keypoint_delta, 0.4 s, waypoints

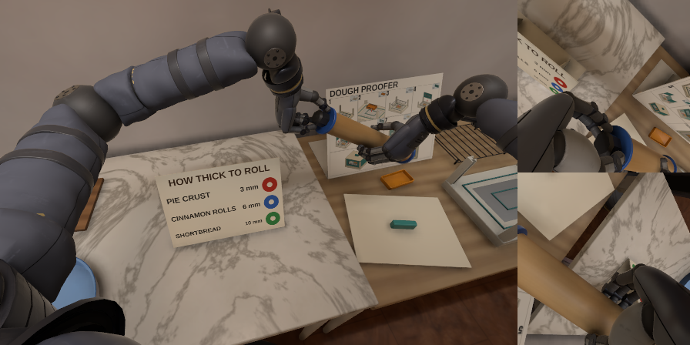R 282 432 467, -46 49 74, -27 72 -64, 41, tips 16 18 124, 21 74 125, 4 74 126, -12 75 121, -27 73 109. L 128 340 440, 85 50 16, 52 -83 -17, 27, tips 23 -26 124, 23 -68 125, 5 -68 125, -10 -43 56, -22 -42 51. Base. Camera 660, 0 77 64, 100 0 0

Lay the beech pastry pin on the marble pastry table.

R497502492498515489506493507t501542485i499476493m501485495r500494499l500497500 L478489496518469511483534489t494518500i500482500m501482500r500501504l500501504 B500500500
